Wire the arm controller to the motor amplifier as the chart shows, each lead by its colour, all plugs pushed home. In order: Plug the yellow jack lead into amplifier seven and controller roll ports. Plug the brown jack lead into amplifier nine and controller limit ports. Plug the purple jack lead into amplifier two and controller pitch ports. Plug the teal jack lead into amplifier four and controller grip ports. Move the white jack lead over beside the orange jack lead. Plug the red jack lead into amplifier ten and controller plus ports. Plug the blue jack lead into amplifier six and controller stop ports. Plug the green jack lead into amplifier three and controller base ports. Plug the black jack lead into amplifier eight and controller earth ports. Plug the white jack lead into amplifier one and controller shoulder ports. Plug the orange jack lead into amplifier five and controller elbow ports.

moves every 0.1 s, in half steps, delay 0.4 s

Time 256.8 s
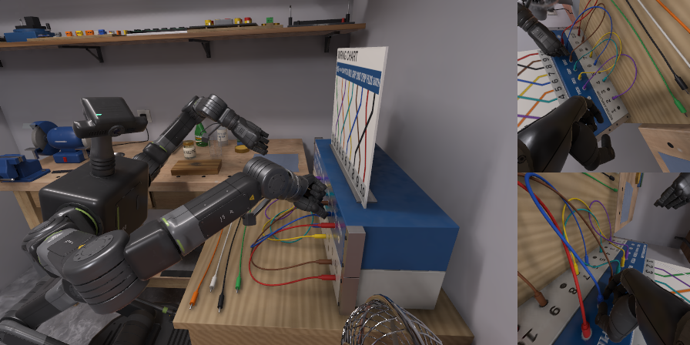C524 R538590391581558491500516599000t518536605i518557607m506545563r490543556l478542551e440573330 L501577481560556557451469582012t518472606i518434608m506457575r490460566l479461560e430553543

Rt503519487i505479485
hold
hold
R493498498t501510494i502489493
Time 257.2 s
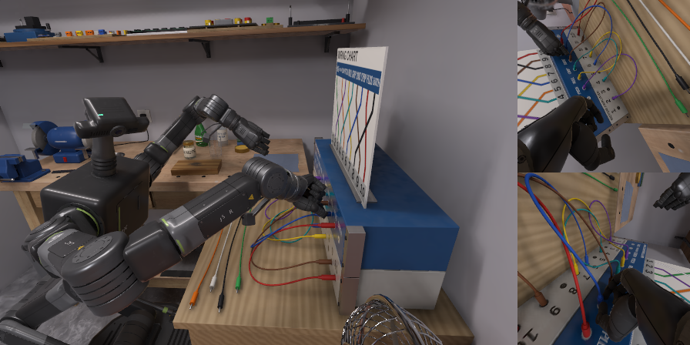C524 R538590391581557491500516599000t518537606i518557608m506545563r490543556l478542551e439573329 L502578481560556557451469582012t518472606i518434608m506457575r490460566l479461560e430553543

Rt500500499i500500499
R493496498t500499500i500501500
R492496497t500498500i500502500
Rt500497501i499503500
R494496500t500496500
R493494501t500492500i499508499m500499504r500498504l500499503
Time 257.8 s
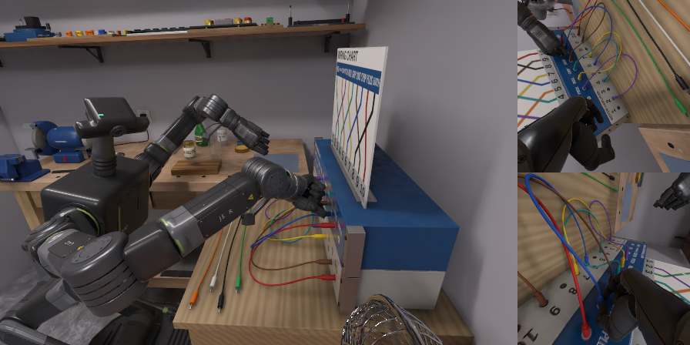C524 R538590391581557491500516599000t517537606i518557609m506545563r490543556l478542551e439573329 L501578481560556557451469582012t518472606i518434608m506457575r490460566l479461560e430553543

R489490502i499506499m500498507
R474478501t500496500m500499508r500498507l501498506
R457468500496504501500m500500506r500500504l500499503
R438462498489510502500m500501504r500500504l500500503e466458485
